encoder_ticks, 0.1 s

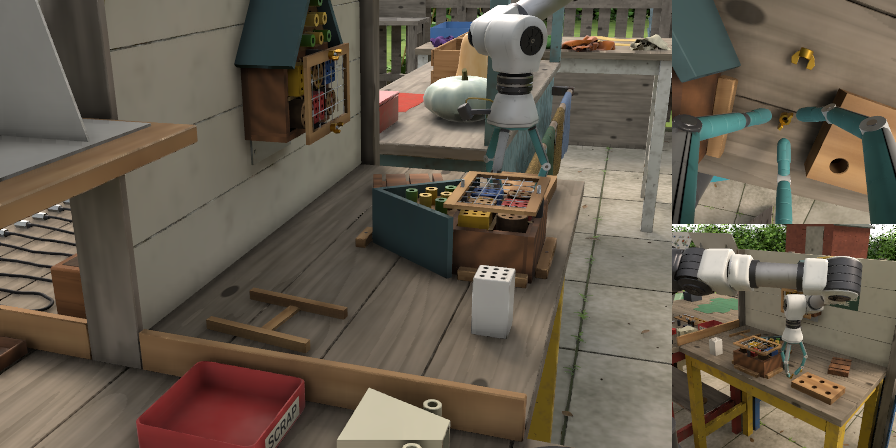R joints 52 95 -77 115 -98 66 -28, 313 -436 877, 0 1 -100, -64 -77 -1, 32, tips 0 -22 199, 20 11 200, -20 11 199. Torso joints 422. Base. Camera 738 821 1310, -9 -94 -34, -99 10 -2
2644,3127,1175,3362,929,2802,1733,32,0,-22,199,20,11,200,-20,11,199,422,0,0,2048

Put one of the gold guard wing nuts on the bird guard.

2639,3126,1174,3358,928,2796,1822,32,0,-22,199,19,11,200,-20,11,199,422,0,0,2048
